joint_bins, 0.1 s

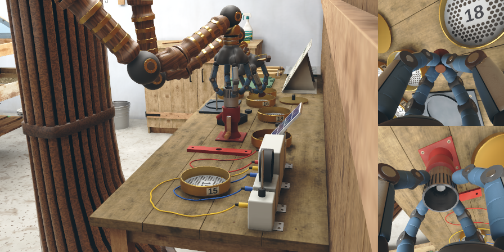R joints -41 34 -25 85 15 -115 122, 432 318 191, 0 0 -100, 60 -80 0, 58, tips 0 -39 178, 38 0 177, 0 39 178, -40 -1 178. L joints 31 -1 21 117 1 -90 74, 416 674 127, 27 34 -90, 60 -79 -12, 11, tips 0 15 178, 15 0 178, 0 -15 179, -15 0 178. Torso joints 508. Camera 1098 -1181 555, -48 83 -29, 87 49 -4

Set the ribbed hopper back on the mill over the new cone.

132 128 123 130 131 129 105 87 128 126 128 130 128 128 128 131 128 125 129 128 128 128 128 128 128 128 128 1 128 128 128 128 128 128 128 128 128 128 128 128 128
